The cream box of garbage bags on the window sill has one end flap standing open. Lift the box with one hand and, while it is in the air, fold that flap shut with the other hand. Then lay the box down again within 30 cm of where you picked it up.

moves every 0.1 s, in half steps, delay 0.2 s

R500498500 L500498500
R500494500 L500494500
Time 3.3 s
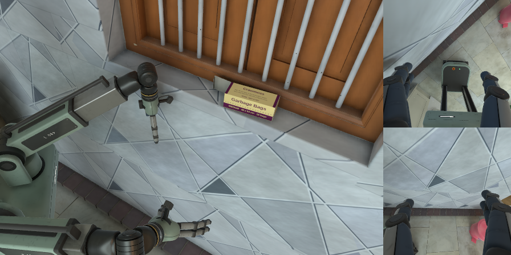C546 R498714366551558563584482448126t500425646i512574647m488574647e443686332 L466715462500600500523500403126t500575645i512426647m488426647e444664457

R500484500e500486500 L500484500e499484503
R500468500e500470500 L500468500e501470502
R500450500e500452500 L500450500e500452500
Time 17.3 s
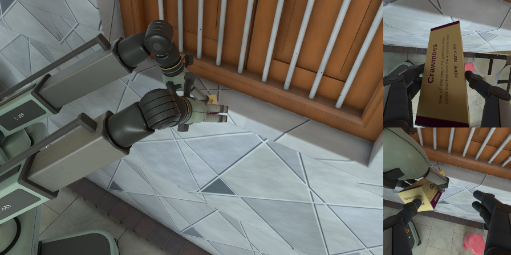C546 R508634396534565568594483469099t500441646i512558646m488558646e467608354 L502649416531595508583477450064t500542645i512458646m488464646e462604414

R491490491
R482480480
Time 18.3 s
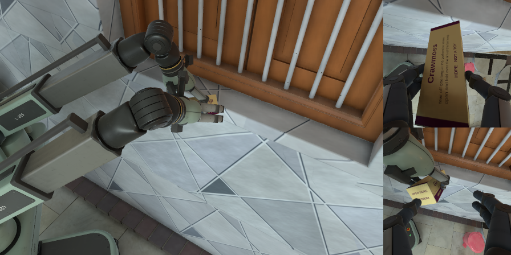C546 R505630391534565568594483469100t500441646i512558646m488558646e464605350 L502649416531595508583477450064t500542645i512458646m488464646e462604414

R494498494t500496500i500505500m500505500 L505498504502504499500
R488496486t500484500i500512501m500512501 L509498509505510497500
R478494471i500512501m500512501 L518498517509520495500
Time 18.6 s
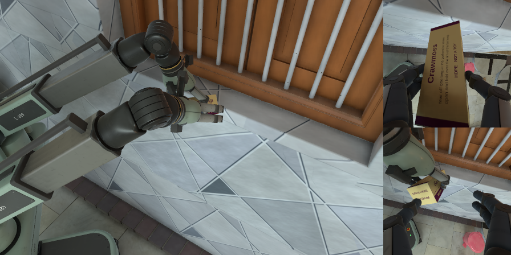C546 R505630391534565568594483469100t500441646i512558646m488558646e464605350 L502649416531595508583477450064t500542645i512458646m488464646e462604414

R466492457i500511500m500511500 L527498524512528493500
R455492442 L534500529518534491500
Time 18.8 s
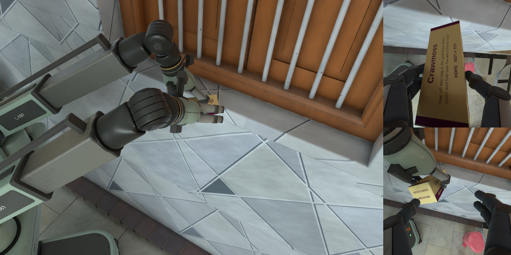C546 R504630390534565568594483469112t500434646i512563647m488563647e463605349 L502649416531595508583477448064t500542645i512458646m488464646e463604414

R448490433 L539502534518540488500
R444488425 L540504537520542487500
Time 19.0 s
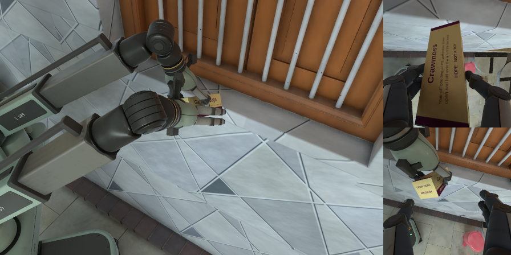C546 R502629387534565568594483469126t500425646i512572647m488572647e461604347 L504649418533594509579478442064t500542645i512458646m488464646e463605415

R442486422 L540504540520544487500
R445488427500500500500 L538506541522544486500
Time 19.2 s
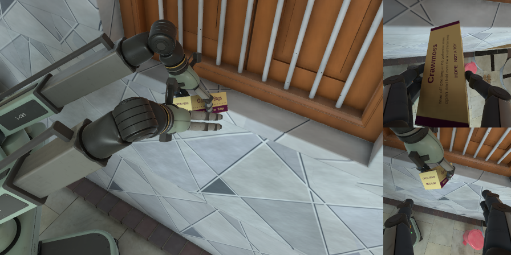C546 R498629382534565568593483469126t500425645i512574647m488574647e458604343 L507649420537593510572479434064t500542645i512458646m488464646e464606417

R452488435 L538508541522544486500
R462490450 L536510542523544488500
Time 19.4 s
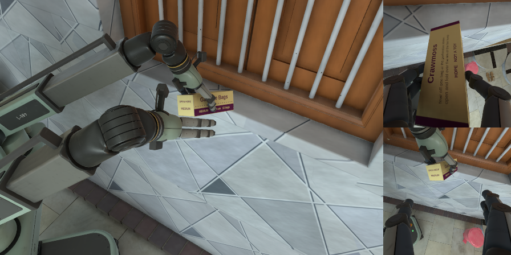C546 R494628376535565568593483469126t500425645i512575647m488575647e454604338 L511649423541591510563480425064t500542645i512458646m488464646e465607419

R473492462 L537510544521544489500
L537512544521544489500
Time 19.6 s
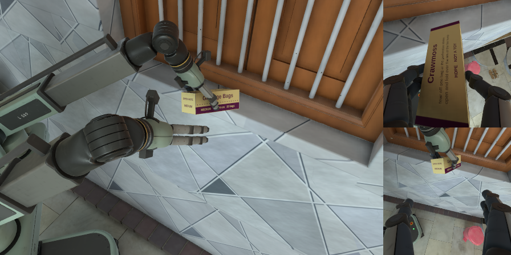C546 R490627370535565568593483469126t500424645i512574647m488574647e450603333 L514650426545589510552483417064t500542645i512458646m488464646e465609422

L536512546520544487500
R496498497 L535514545522544486500
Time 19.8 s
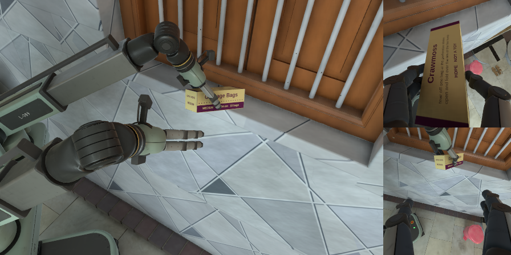C546 R488626367535565568593483469126t500424645i512574647m488574647e448603330 L517651429549587510542487410064t500542645i512458646m488464646e465611425

L535514545522544486500
L535518545522542486500
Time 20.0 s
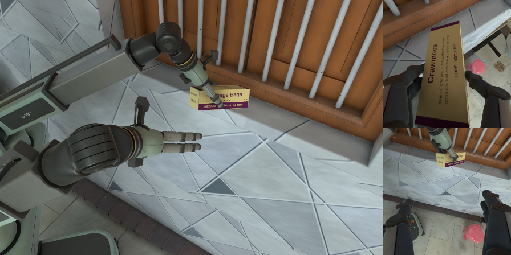C546 R487626366535565568593483469126t500424645i512574647m488574647e447603329 L520652433553585509530491405064t500542645i512458646m488464646e466613428

L533518546520542487500
L533520544520544487500
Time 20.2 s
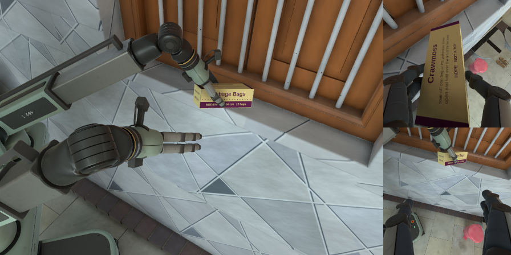C546 R487626366535565568593483469126t500424645i512574647m488574647e447603329 L523653436557582507518496402064t500542645i512458646m488464646e466615432

L533520544520544487500
L533524544522544486500
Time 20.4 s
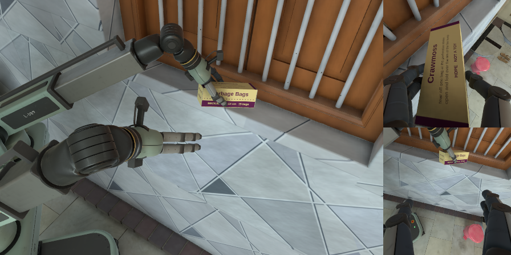C546 R487626366535565568593483469126t500424645i512574647m488574647e447603329 L526655440560580505507501400064t500542645i512458646m488464646e467618436

L532526542522544486500
L529528541523544488500
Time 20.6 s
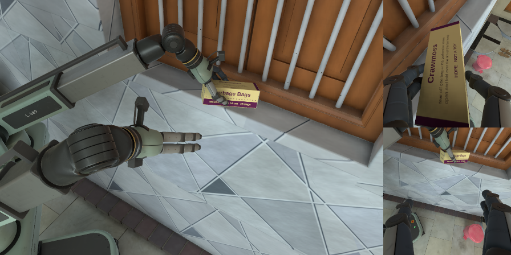C546 R487626366535565568593483469126t500424645i512574647m488574647e447603329 L528656443563578502495506400064t500542645i512458646m488464646e467620441

L528532539521544489500
L525530534521544489500
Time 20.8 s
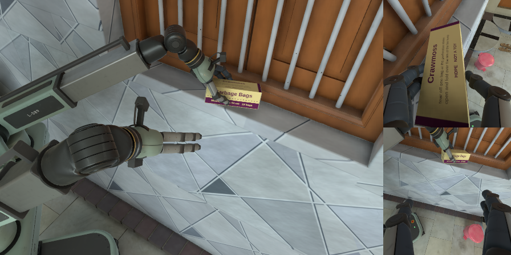C546 R487626366535565568593483469126t500424645i512574647m488574647e447603329 L531658446566575499484512402064t500542645i512458646m488464646e468623445

L524530528520542487500
L520530521518538488500
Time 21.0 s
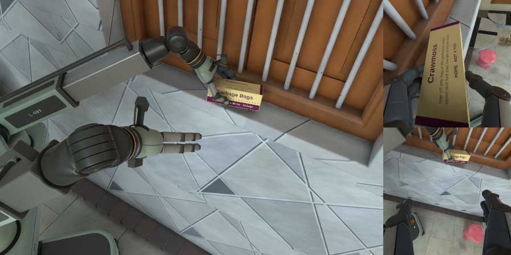C546 R487626366535565568593483469126t500424645i512574647m488574647e447603329 L533661449568573495473519406064t500542645i512458646m488464646e469626449

L517530516515532490500
L513528511511524492500
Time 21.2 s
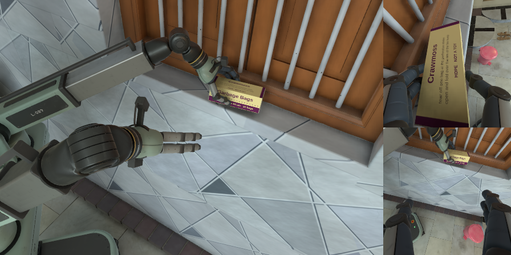C546 R487626366535565568593483469126t500424645i512574647m488574647e447603329 L535664451569572491463525411064t500542645i512458646m488464646e470629453

L508522507
L505514504504508498500
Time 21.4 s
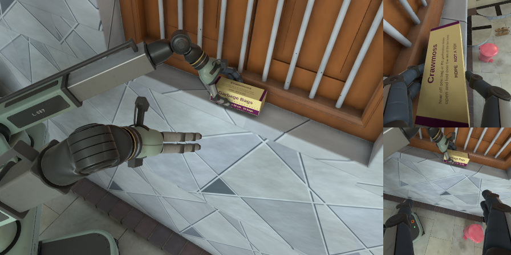C546 R487626366535565568593483469126t500424645i512574647m488574647e447603329 L537666453570570488455530416064t500542645i512458646m488464646e471632456

hold
hold
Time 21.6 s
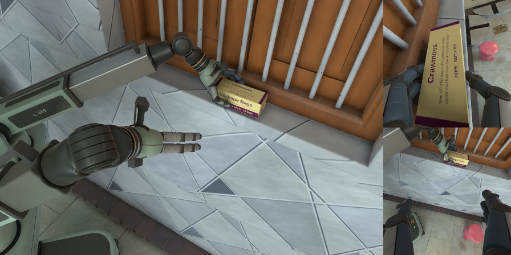C546 R487626366535565568593483469126t500424645i512574647m488574647e447603329 L538668453571569486451533419064t500542645i512458646m488464646e471634458

hold
hold
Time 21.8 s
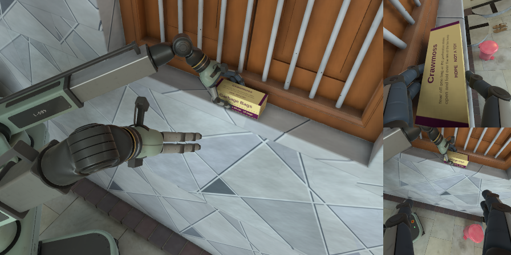C546 R487626366535565568593483469126t500424645i512574647m488574647e447603329 L538669453571569485450534420064t500542645i512458646m488464646e472635458

hold
Lt500486498i500510499m500510498
Lt500495500i500503500m500501500
Lt500505500i500495500m500490500
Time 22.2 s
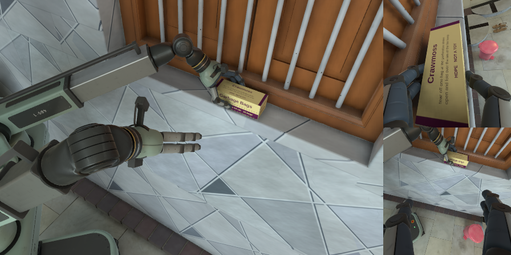C546 R487626366535565568593483469126t500424645i512574647m488574647e447603329 L538669454571569485450534420064t500542645i512458646m488464646e472635458

Lt500509500i500493500m500487500
Lt500509500i500493500m500488500
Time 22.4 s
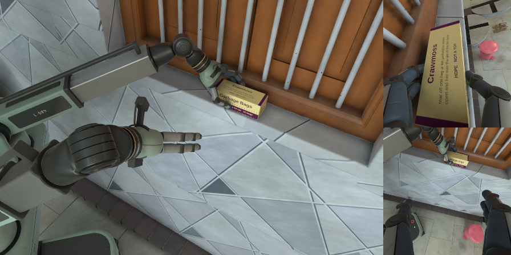C546 R487626366535565568593483469126t500424645i512574647m488574647e447603329 L538669454571569485450534420066t500543645i512457646m488462647e472635458

Lt500505500i500496500m500494500
hold
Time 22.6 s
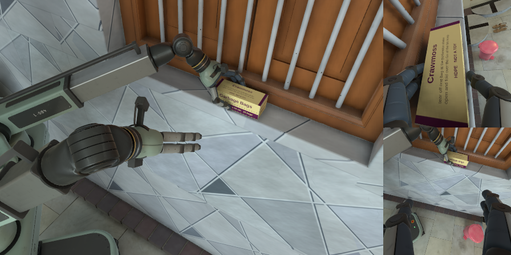C546 R487626366535565568593483469126t500424645i512574647m488574647e447603329 L538669454571569485450534420078t500548645i512453647m488454647e472635458

hold
L500492500
L500480500502500499500
L498460496
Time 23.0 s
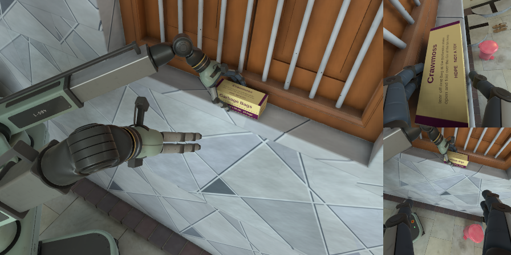C546 R487626366535565568593483469126t500424645i512574647m488574647e447603329 L538669454571569485450534420083t500551645i512450647m488451647e472635458

L494440494
L485420481502500499500t500511500i500489500m500489500
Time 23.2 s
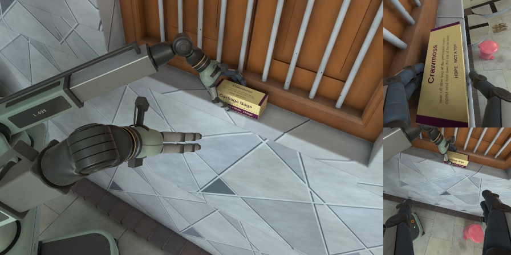C546 R487626366535565568593483469126t500424645i512574647m488574647e447603329 L538668454571569485450534420083t500551645i512450647m488451647e472635458

L471404463504500498500t500522500i500477500m500477500
L454404439t500521500i500482501m500482501
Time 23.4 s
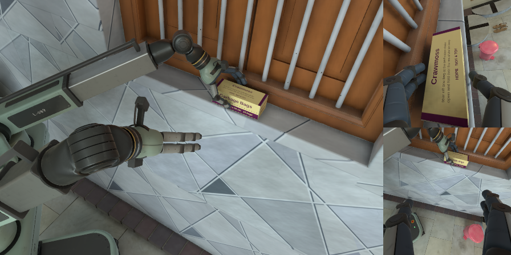C546 R487626366535565568593483469126t500424645i512574647m488574647e447603329 L538665453571569486450534420083t500551645i512450647m488451647e472631458

L435414417504500498500t500513499i500487499m500487499
L425434406504500498500t500506499m500495499
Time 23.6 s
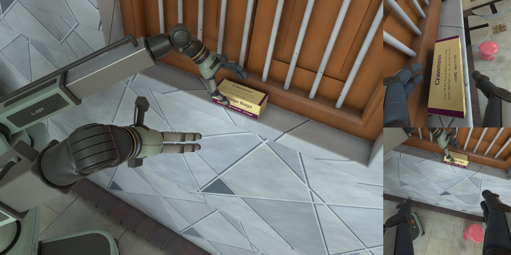C546 R487626366534565568593483469126t500424645i512574647m488574647e447603329 L537658451571569486450535421105t500562646i512439647m488439647e471626456

L421454404t500502500
L430472415
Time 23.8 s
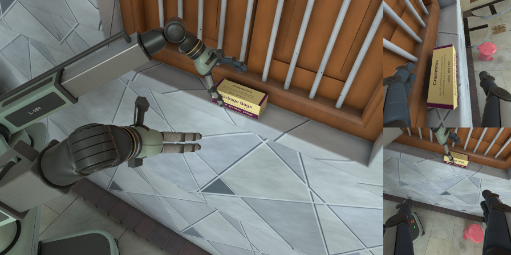C546 R487626366534565568593483469126t500424645i512574647m488574647e447603329 L532651446571569487451536421126t500574646i512428647m488429647e467620451

L445482434
L463490456t500499500
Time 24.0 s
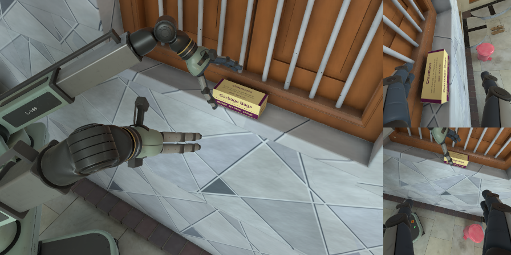C546 R487626366534565568593483469126t500424645i512574647m488574647e447603329 L526646438572568487451537421126t500576645i512427647m488427647e461617444

L480494475
hold
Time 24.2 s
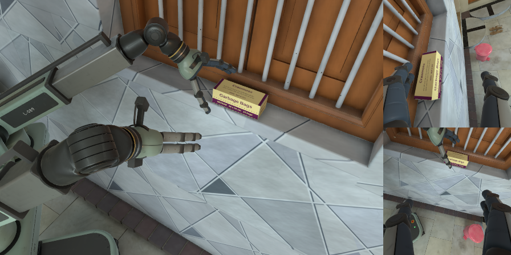C546 R487626366534565568593483469126t500424645i512574647m488574647e447603329 L521645432572568488451538421126t500576645i512426646m488427646e456616438

hold
hold
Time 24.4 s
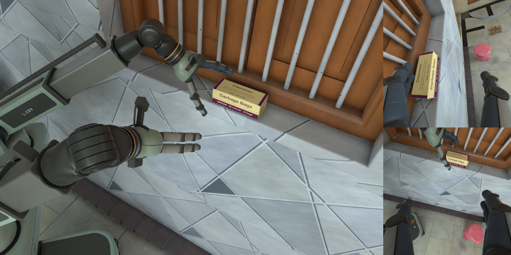C546 R487626366534565568593483469126t500424645i512574647m488574647e447603329 L519644429572568488451537421126t500575645i512426646m488427646e454615436

hold
hold
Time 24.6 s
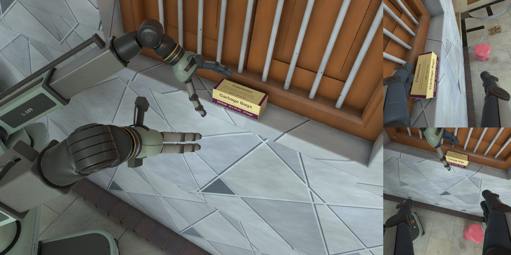C546 R487626366535565568593483469126t500424645i512574647m488574647e447603329 L519644428572568488451537421126t500575645i512426646m488427646e454615436

hold
hold
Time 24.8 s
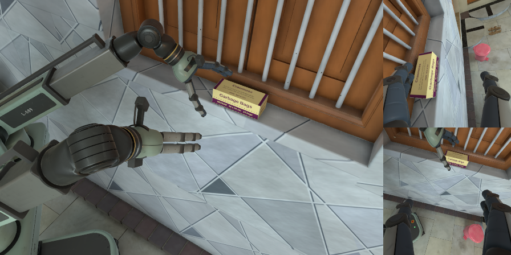C546 R487626366535565568593483469126t500424645i512574647m488574647e447603329 L519644428572568488451537421126t500575645i512426646m488427646e454615436

hold
hold
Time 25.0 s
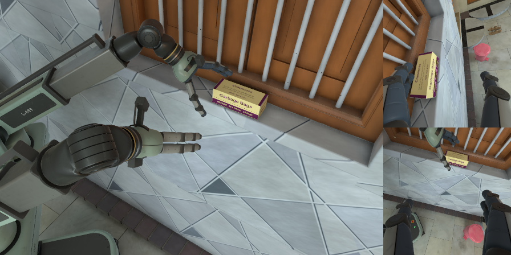C546 R487626366535565568593483469126t500424645i512574647m488574647e447603329 L519644428572569487451537421126t500575645i512426646m488427646e454615436

hold
hold
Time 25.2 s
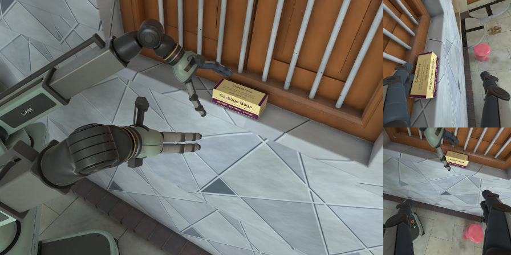C546 R487626366535565568593483469126t500424645i512574647m488574647e447603329 L519644428572569487451537421126t500575645i512426646m488427646e454615436

done
